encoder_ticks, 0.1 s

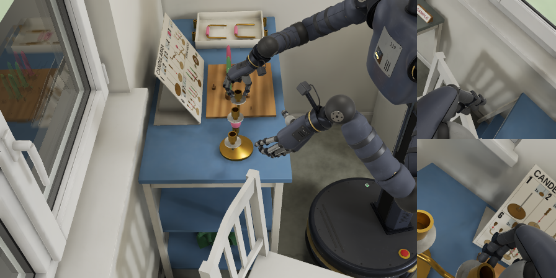R joints 40 33 -42 111 21 -98 58, 556 -196 187, -1 -1 -100, 96 -28 -1, 33, tips 14 22 124, 24 70 125, 7 69 125, -9 40 61, -21 40 55. L joints 44 47 -14 118 63 -90 102, 551 219 394, 25 -80 -55, -75 -52 42, 96, tips 15 12 123, 21 -106 124, 4 -106 125, -13 -107 122, -28 -104 102. Torso joints 768. Base. Camera 843 1123 1332, -9 -69 -72, -98 18 -6
2506,2428,1575,3313,2284,931,2709,33,14,22,124,24,70,125,7,69,125,-9,40,61,-21,40,55,2546,2588,1887,3388,2765,1029,3212,96,15,12,123,21,-106,124,4,-106,125,-13,-107,122,-28,-104,102,768,0,0,2048

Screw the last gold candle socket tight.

2498,2510,1595,3311,2460,1115,2451,35,15,22,124,24,71,125,7,73,126,-9,40,63,-21,40,57,2545,2588,1887,3388,2765,1029,3212,96,15,12,123,21,-106,124,4,-106,125,-13,-107,122,-28,-104,102,768,0,0,2048
